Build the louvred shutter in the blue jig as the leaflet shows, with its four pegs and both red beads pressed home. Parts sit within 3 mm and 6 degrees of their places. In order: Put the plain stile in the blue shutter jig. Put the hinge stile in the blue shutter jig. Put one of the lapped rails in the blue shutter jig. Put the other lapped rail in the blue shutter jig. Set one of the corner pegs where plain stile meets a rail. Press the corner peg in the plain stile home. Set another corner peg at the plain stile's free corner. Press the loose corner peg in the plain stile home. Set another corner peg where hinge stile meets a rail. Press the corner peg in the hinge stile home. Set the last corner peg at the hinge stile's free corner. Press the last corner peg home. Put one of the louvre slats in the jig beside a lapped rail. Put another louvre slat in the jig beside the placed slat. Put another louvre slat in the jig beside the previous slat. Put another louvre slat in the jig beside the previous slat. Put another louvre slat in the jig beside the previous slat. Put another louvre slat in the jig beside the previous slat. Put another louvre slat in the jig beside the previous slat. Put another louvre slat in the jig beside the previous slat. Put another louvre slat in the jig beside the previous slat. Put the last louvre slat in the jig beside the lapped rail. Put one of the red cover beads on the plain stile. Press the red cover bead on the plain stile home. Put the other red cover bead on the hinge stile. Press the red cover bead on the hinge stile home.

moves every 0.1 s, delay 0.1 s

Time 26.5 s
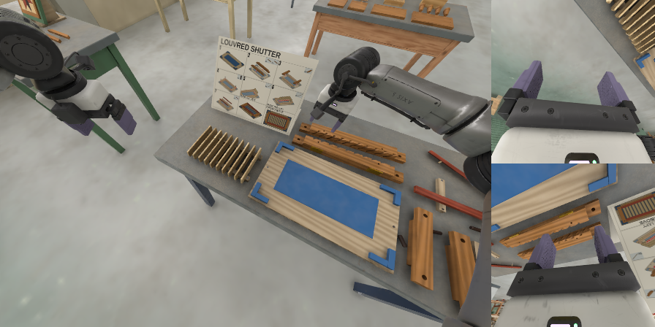C560 R567605348500600500426500568066e612557281 L417577319500600500600500501094e366543256 E499561

R542523511501535499500
R542523512500534499500
R542523512500534500500
R542524512500534500500
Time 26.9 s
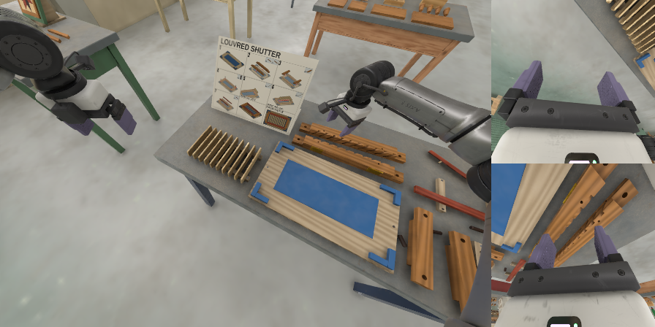C560 R584615353500600499468501595066e616561278 L417577319500600500600500501094e366543256 E499561

R543524512501534500500
R543525512501534499500
R542526512500532499500
R538528511500526500500
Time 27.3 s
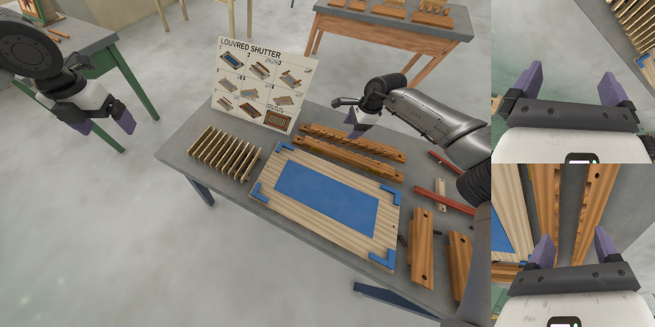C560 R603625357500600500518500598066e617567278 L417577319500600500600500501094e366543256 E499561

R532529510501518500500
R521525506501510500500
R510519504
R503510502
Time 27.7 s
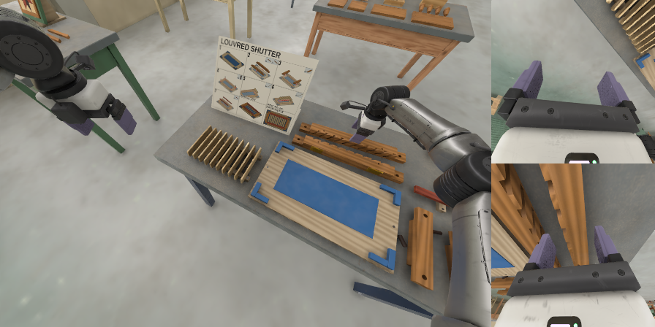C560 R615636361499600500541500591066e614574280 L417577319500600500600500501094e366543256 E499561

R500503501500500499500
hold
hold
R500500500
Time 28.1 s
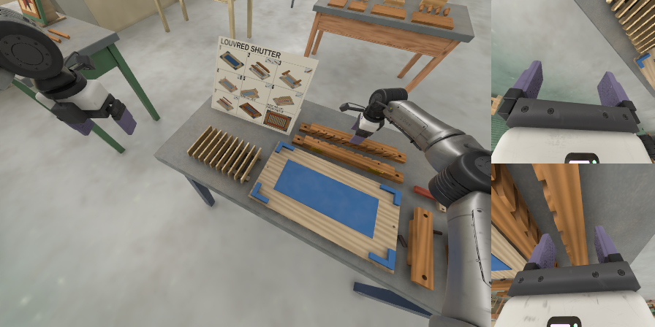C560 R615638361500600500541500591066e612575281 L417577319500600500600500501094e366543256 E499561

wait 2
R499505500
R499511500
R498516499
R499517499
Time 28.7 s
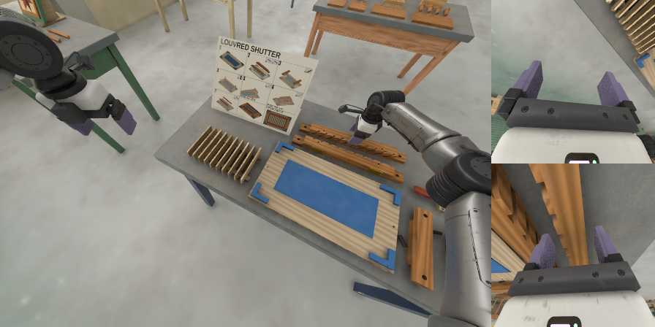C560 R615640361500600500541500591066e612576281 L417577319500600500600500501094e366543256 E499561

R500516499
R500512500
R500507500
hold
